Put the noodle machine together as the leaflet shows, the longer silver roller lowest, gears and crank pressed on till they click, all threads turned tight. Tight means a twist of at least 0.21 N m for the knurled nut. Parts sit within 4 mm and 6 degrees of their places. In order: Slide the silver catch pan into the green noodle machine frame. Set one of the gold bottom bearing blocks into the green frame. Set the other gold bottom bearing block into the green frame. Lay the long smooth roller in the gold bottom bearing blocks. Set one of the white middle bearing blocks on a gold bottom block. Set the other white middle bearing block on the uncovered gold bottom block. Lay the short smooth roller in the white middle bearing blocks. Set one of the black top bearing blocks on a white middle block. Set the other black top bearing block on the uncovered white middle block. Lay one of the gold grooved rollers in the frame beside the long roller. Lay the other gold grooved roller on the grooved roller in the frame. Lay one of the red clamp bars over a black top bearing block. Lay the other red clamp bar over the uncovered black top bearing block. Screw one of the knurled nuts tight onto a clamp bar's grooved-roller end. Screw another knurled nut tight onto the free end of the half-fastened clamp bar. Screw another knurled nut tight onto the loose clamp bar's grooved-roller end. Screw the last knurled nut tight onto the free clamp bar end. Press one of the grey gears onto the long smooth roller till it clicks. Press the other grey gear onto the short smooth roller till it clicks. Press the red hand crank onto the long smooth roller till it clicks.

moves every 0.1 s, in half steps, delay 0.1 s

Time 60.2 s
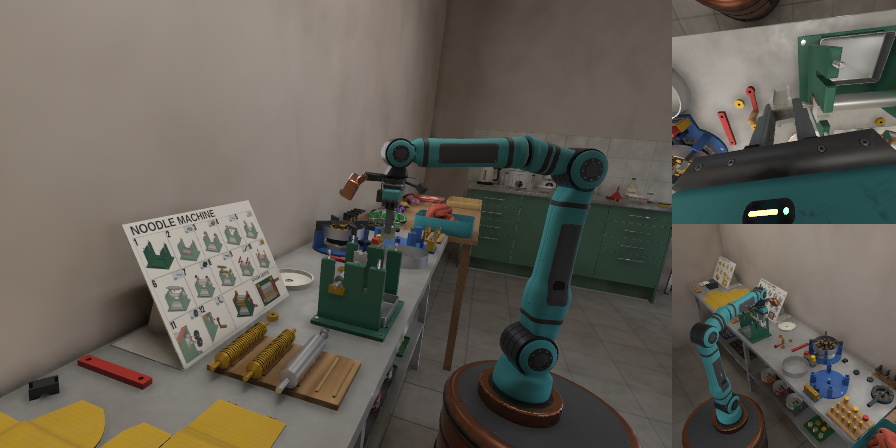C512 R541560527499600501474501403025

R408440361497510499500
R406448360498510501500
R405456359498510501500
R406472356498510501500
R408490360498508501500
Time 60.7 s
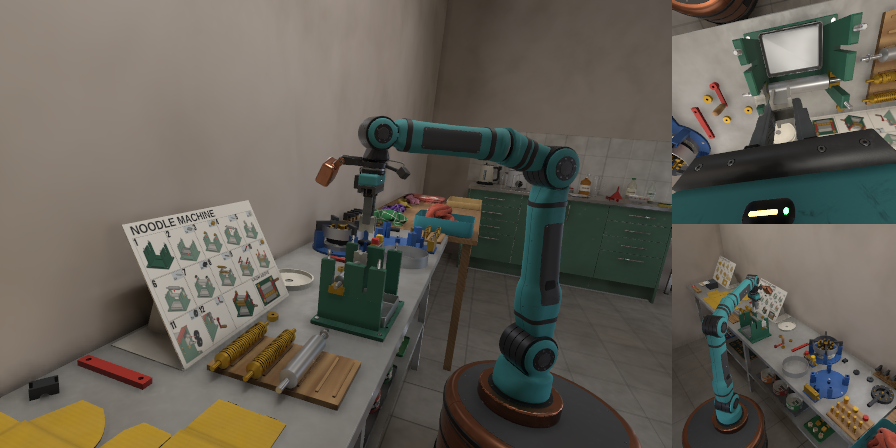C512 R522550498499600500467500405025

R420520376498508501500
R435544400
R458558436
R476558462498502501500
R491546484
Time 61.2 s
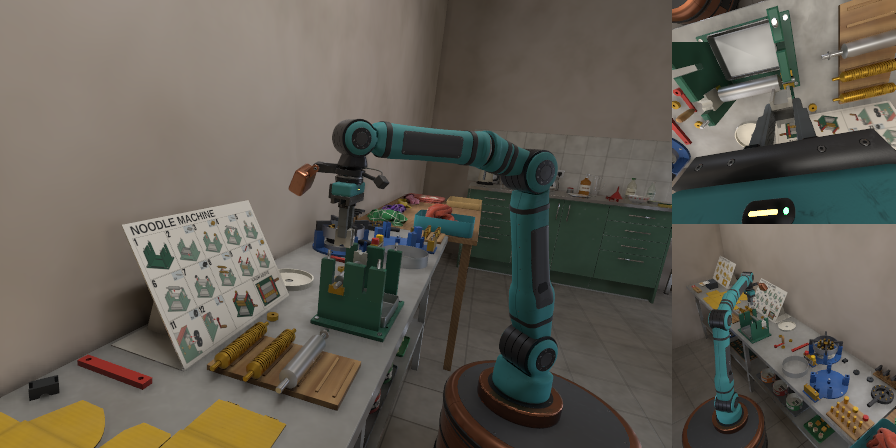C512 R509558479499600500464500407025

R498530495500502500500
R500516500
hold
hold
hold
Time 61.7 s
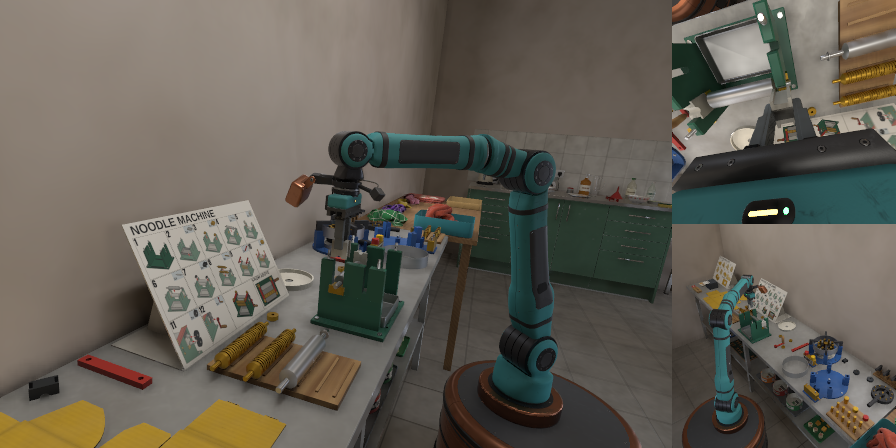C512 R509562478499600500463500407025

hold
hold
R503496503
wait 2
R503504503
R505514502
R505522502
R505528502
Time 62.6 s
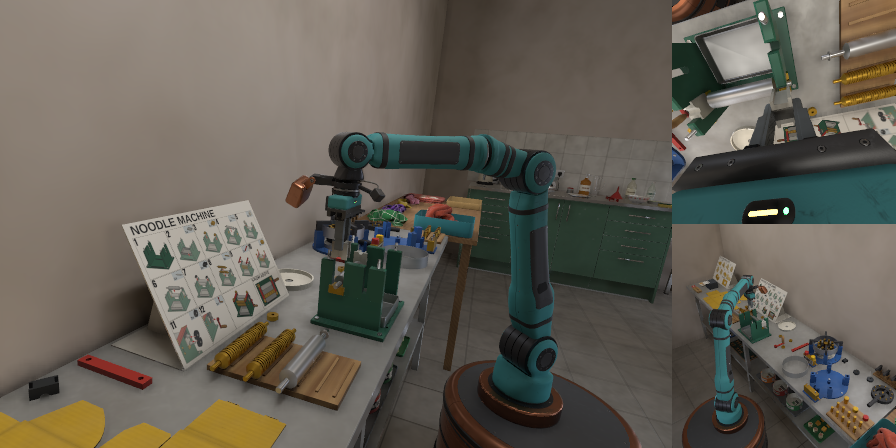C512 R509564478499600500463500407025

R503542501
R502558504
R501566502
R503562503
R503548501
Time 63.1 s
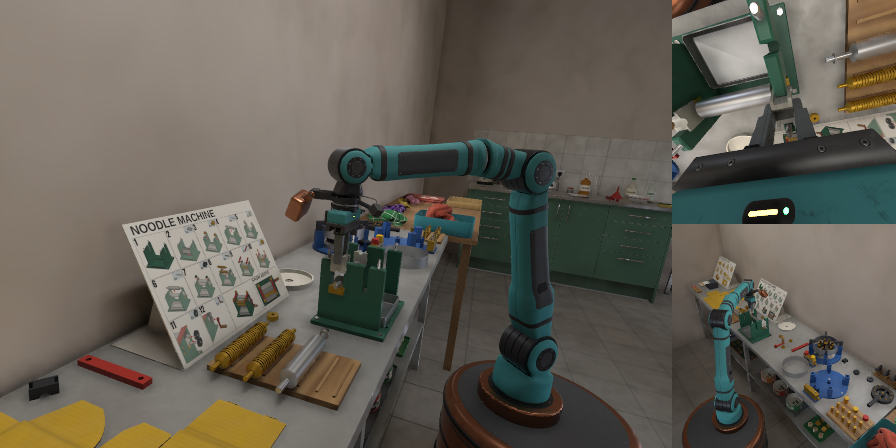C512 R509574478499600500463500407025

R503532501
R503518503
hold
hold
hold
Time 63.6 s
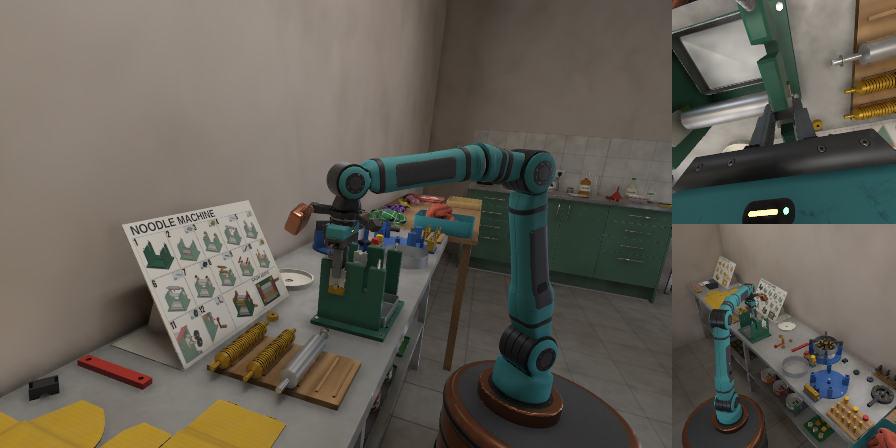C512 R509580478499600500463500407025

R503498501500500500510
R503496501500500500508
hold
R503496501
hold
hold
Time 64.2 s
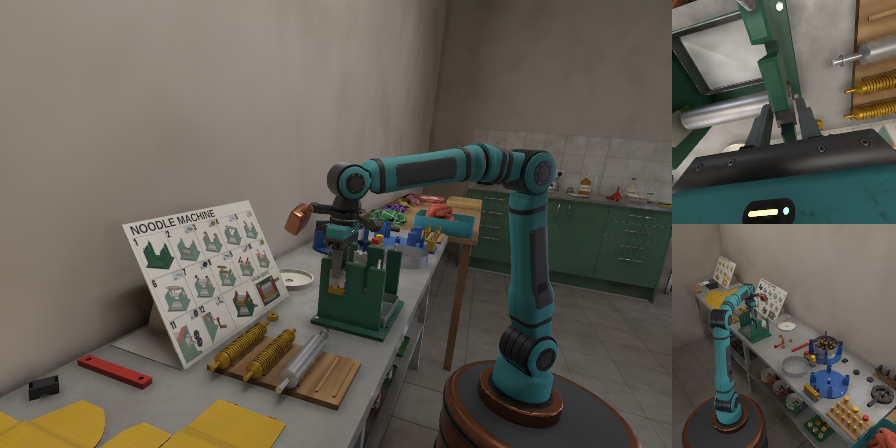C512 R509580478499600500463500407033

R503476501
R503450501500498500500
R501410497500492500500
R500386489500484500500
R491392467500470500500
R485418439500456500523
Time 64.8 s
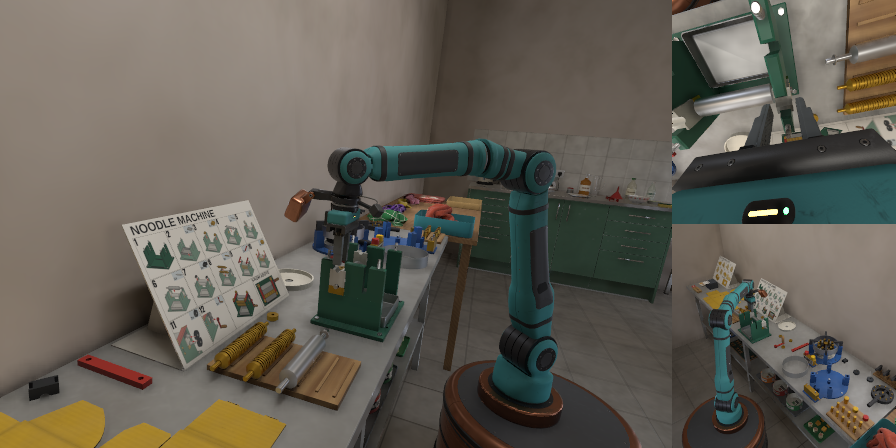C512 R509566477499600500468500405033

R473464402500432500500
R464502373500408500500
R461536355500388500500
R458558350500376500500
R461576351500370500500
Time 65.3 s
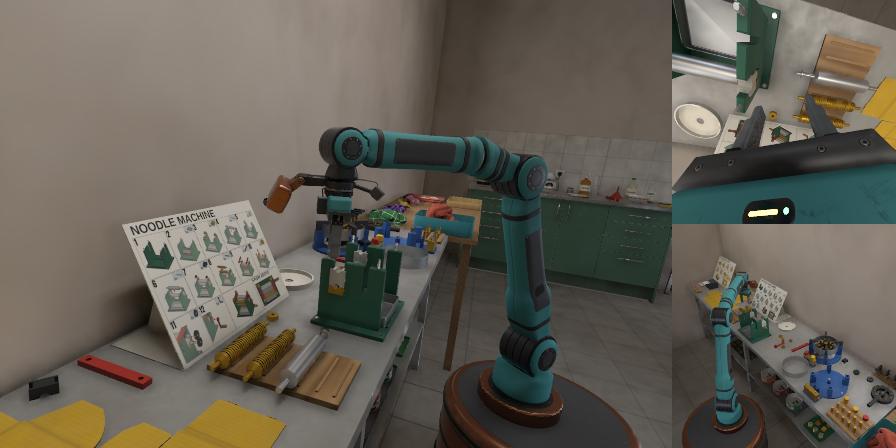C512 R502563455500600500525501403056

R461588357500372500500
R465598371497386499500
R470602391497404499500
R480592421497430499500
R489574452498454501500
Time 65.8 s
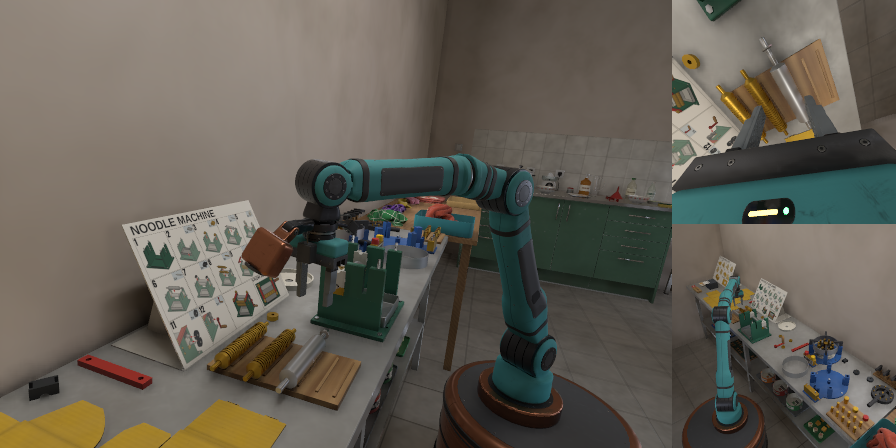C512 R495582428500600500588500453056

R496550476498476501500
R500530491
R501516497
hold
hold
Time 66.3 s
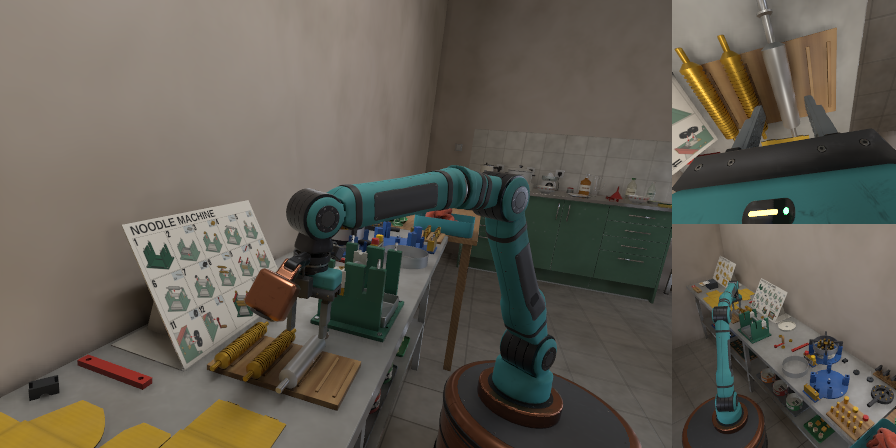C512 R494591423500600500594500467056

hold
R501518502
R502540499
R502562499
R502570499
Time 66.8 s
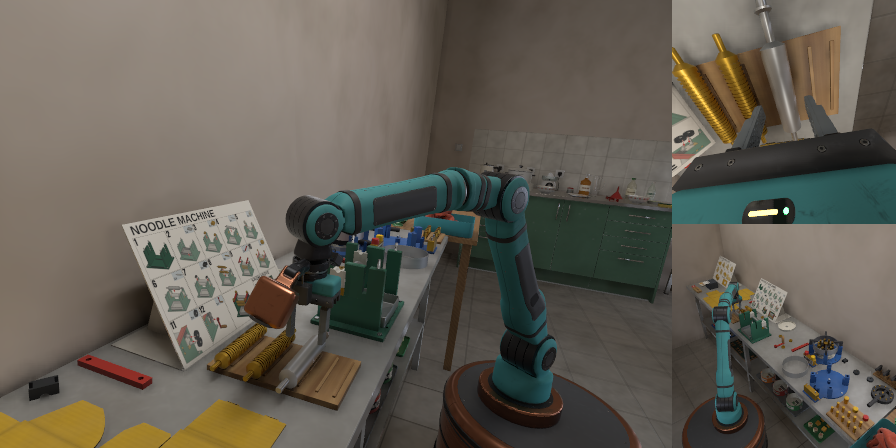C512 R493597423500600500594500466056

R503562501
R503550503
R503528501
hold
hold
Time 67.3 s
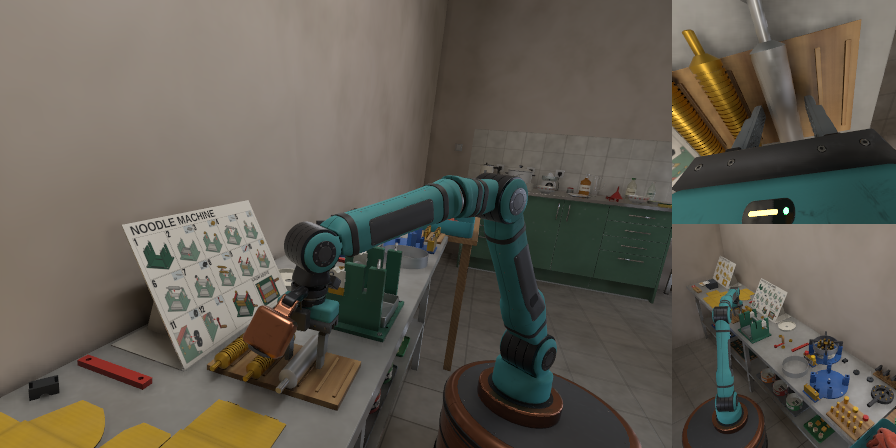C512 R493607423500600500594500466056

R503498501500500500460
R501498502500500500460
R501498502500500500460
R503496501500500500464
hold
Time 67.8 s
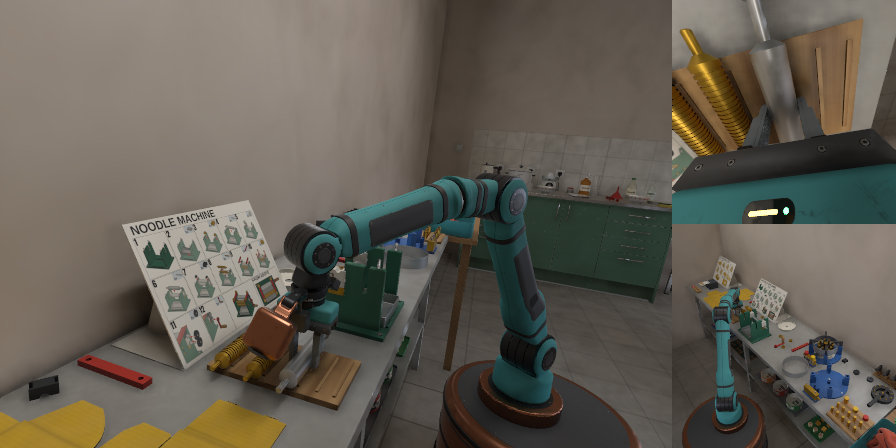C512 R493607423500600500594500466036

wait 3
R503472501
R502444504
R506396513
R512352527
R519332551
R527334573501502502500
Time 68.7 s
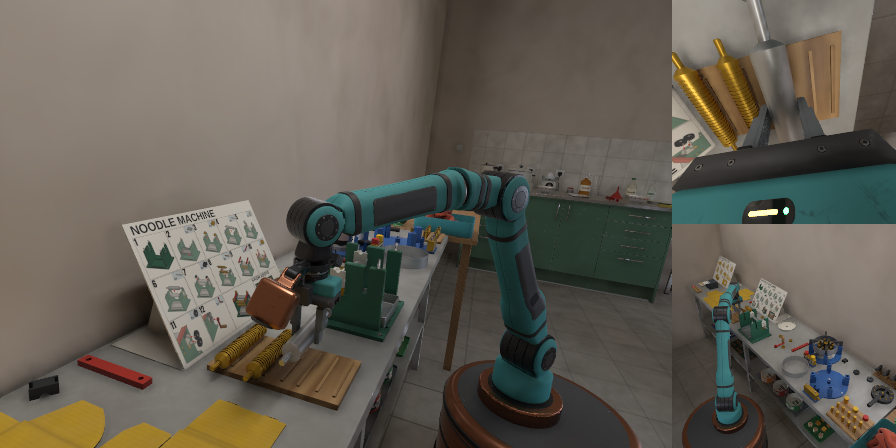C512 R495588427500600500594500467036

R535352601
R543370623500502500500
R549394642500502500500
R553412656
R555432664500502500500
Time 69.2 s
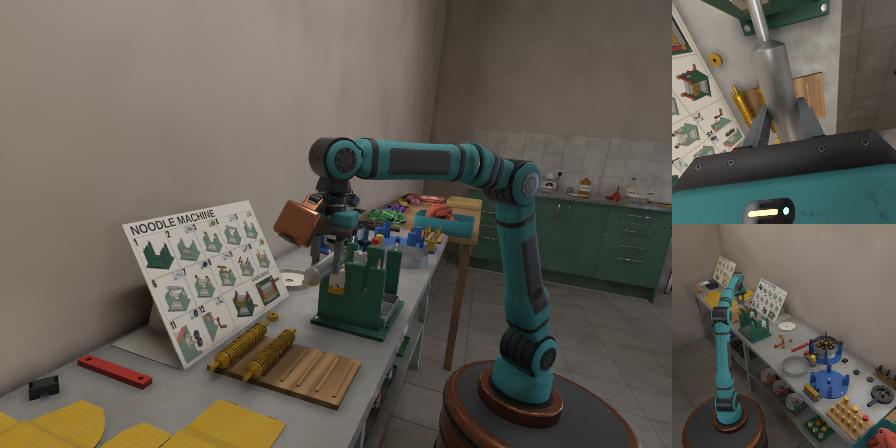C512 R502563451500600500594500465036

R557446669500504500500
R558462671
R558478671
R555506660
R548532639
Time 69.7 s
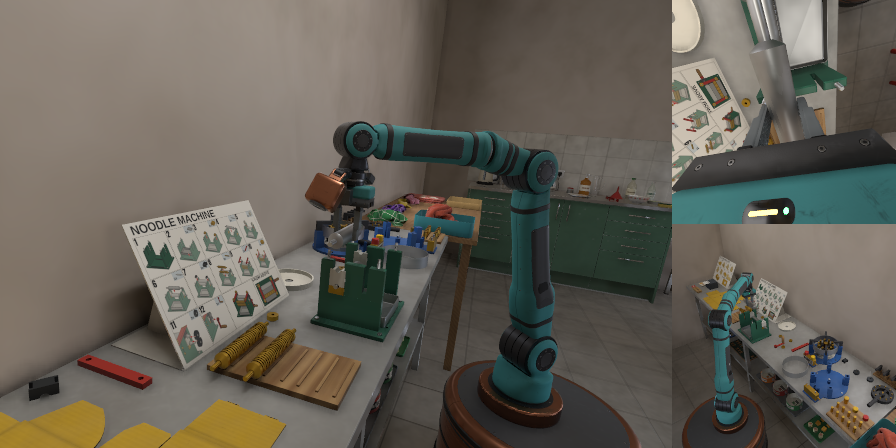C512 R513557486500600499593500464036

R535550601
R522556563
R511546530
R506532513
hold
